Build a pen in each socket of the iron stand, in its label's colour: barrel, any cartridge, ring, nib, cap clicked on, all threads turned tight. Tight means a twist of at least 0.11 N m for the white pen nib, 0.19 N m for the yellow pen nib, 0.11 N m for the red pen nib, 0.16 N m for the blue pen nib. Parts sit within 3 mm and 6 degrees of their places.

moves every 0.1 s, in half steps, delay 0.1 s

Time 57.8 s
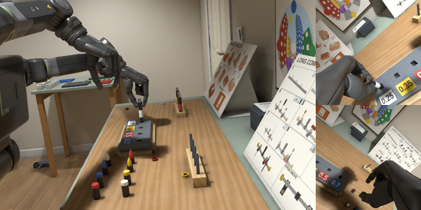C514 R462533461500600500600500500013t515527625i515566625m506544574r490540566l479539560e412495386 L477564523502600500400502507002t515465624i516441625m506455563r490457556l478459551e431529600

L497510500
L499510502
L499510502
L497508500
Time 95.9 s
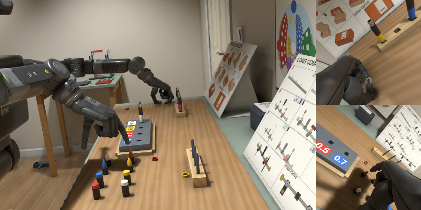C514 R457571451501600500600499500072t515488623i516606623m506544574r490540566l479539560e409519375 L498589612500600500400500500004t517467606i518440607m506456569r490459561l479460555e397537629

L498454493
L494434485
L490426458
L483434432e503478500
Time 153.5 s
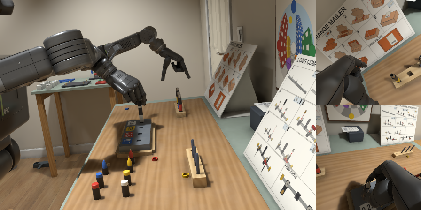C514 R477562523531587538577500436010t515530624i515564625m507545563r490542556l478541551e443510443 L515556603500600500400500500071t516512623i516396624m506456574r490460566l478461560e416527617

R494508488573444464500t500499500m499497505r500499504l500499503e477608346
R498510490571448472500m500499504l500500502e461656363
R502510491566454479500m500499504r500500502l500500502e444676388
R503510490555462485500r500500502e436662426
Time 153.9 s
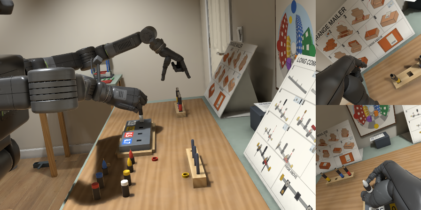C514 R477562523524548584596502471010t515529624i516565625m506542570r490540562l478539556e440531412 L515556603500600500400500500071t516512623i516396624m506456574r490460566l478461560e416527617

R505508491544468489500m500500502r500500502e440634457
R503506493528482494500m500501502r500500502l500500502
R504504495r500500502
hold
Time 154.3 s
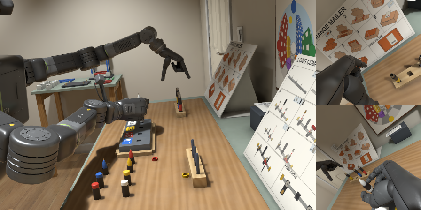C514 R476563522506519598600500493010t515529624i516565625m506542573r490540564l478539558e429557401 L515557603500600500400500500071t516512623i516396624m506456574r490460566l478461560e416528617

Rm500501501r500500501l501500501
hold
hold
hold
R500496497
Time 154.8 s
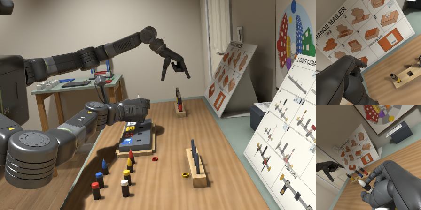C514 R477563522506517598600500493011t515529624i516565625m506544574r490540566l479539560e428558401 L515556603500600500400500500071t516512623i516396624m506456574r490460566l478461560e416527617

hold
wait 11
R498498496
R497498495e496506499
Re496506499
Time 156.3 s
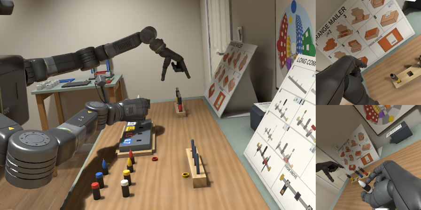C514 R477563521507517598600500493011t515529624i516565625m506544574r490540566l479539560e428558401 L515556603500600500400500500071t516512623i516396624m506456574r490460566l478461560e416527617

hold
hold
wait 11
Rt500504500i500496500
hold
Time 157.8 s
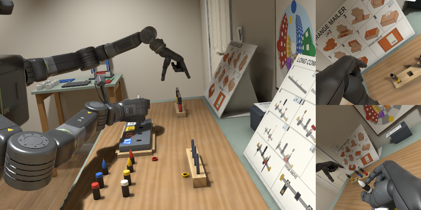C514 R477563521507517598600500493011t515529624i516565625m506544574r490540566l479539560e428559401 L515556603500600500400500500071t516512623i516396624m506456574r490460566l478461560e416527617

Ri500496500
Rt500503500i500495500
Rt500503500
Rt500503499i501496499
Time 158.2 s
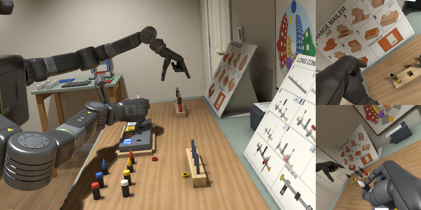C514 R477563521507517598600500493005t515532624i515561626m506544574r490540566l479539560e428559401 L515556603500600500400500500071t516512623i516396624m506456574r490460566l478461560e416527617

Rt502520493i504481492m500500498r500500498l500500498
Rt504534484i507467482m500500497r500500497
Rt505540478i507462476m500500497l501500497
Rm500500497r500500497
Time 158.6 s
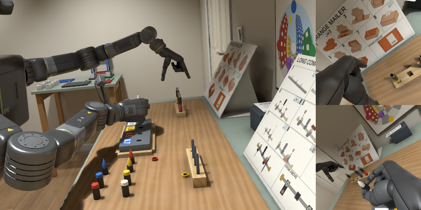C514 R477563521507517598600500493002t516534624i517558625m507544573r491540564l479539558e428559401 L515556603500600500400500500071t516512623i516396624m506456574r490460566l478461560e416527617

R496496499500512500500t506540478i508462476m500500497r500500497l501500498e496528512
R493498499500528500500t506539478m500500497l500500498e486562530
R490498500500538500500m500500497r499500497l500500498e480586548
R492498501500542500500e476592562
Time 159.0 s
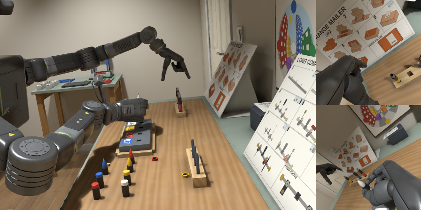C514 R477563521515518597599500485001t515535623i516559625m507544569r491540561l479539555e427564403 L515556603500600500400500500071t516512623i516396624m506456574r490460566l478461560e416527617

R493498499500542500500m500500497r500501497l500501498
R493498499500542500500
R493498499501542498500m500500497r500501498l500501498
R493498502501542498500
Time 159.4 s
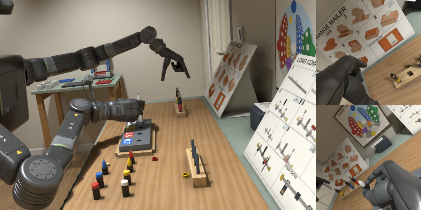C514 R477563521542518589590500457001t515535623i516559625m507544566r490541558l479540553e423579416 L515556603500600500400500500071t516512623i516396624m506456574r490460566l478461560e416527617

R493498502500542500500
R493498502500542500500m500501498r500501499l500501499e502520581
R493498502500540500500
R494498501500540500500
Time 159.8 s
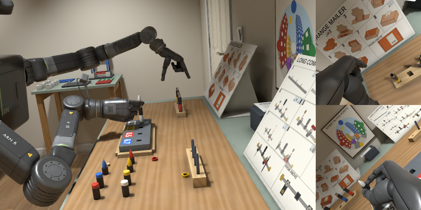C514 R476563521566518573574500433001t515535623i516559625m507545563r490541557l478541552e422586432 L515556603500600500400500500071t516512623i516396624m506456574r490460566l478461560e416527617

R494498501500536500500r499502499
R496498502501528498500
R498498499501518498500e493508538
hold
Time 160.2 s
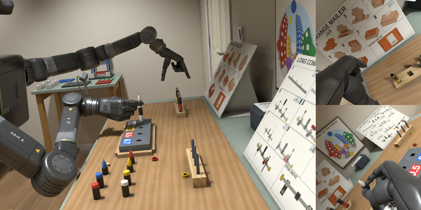C514 R476563522581518555556500417001t515536623i516559625m507545562r490543556l478542551e421587446 L515556603500600500400500500071t516512623i516396624m506456574r490460566l478461560e416527617

hold
R498496496
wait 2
Rt504525489i505474488
Rt501504499i501495499
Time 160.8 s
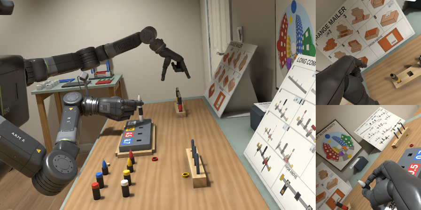C514 R476563522583517552553500415002t515535623i516559625m507545562r490543556l478542551e420588448 L515556603500600500400500500071t516512623i516396624m506456574r490460566l478461560e416527617

Rt500499500i500501500
Rt500499500i500501500
R498498499t500499499i500502499
Rt500498499i500502499
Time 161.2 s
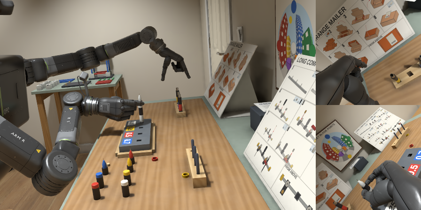C514 R476563521583517552553500415005t515533624i516561626m507545562r490543556l478542551e420588448 L515556603500600500400500500071t516512623i516396624m506456574r490460566l478461560e416527617

Rt500497500i500504500
Rt500497500
Rt500497501i499501500m500499504r500498504l501498502
Rm500498507l501497503
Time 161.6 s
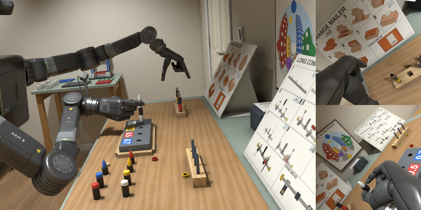C514 R476563521583517552553500415010t515530623i516565625m507545562r490543556l478542551e420588448 L515556603500600500400500500071t516512623i516396624m506456574r490460566l478461560e416527617

Rm500499508r500498507l500498505
Ri500501500
Rm499500505l500500503
Rm499500502r500500502
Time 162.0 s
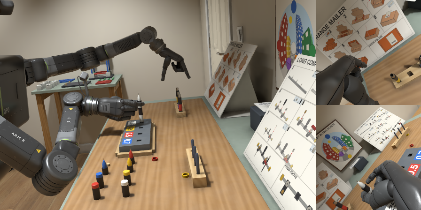C514 R476563521583517552553500415011t515528624i515565625m507544571r490541563l478539556e420588448 L515556603500600500400500500071t516512623i516396624m506456574r490460566l478461560e416527617

Rm500500502r500500502l501500502
Rm500500502r500500502
Rr500500502l501500502
hold
R498498499500496500500t500499500i500501500
R501498498496476502500
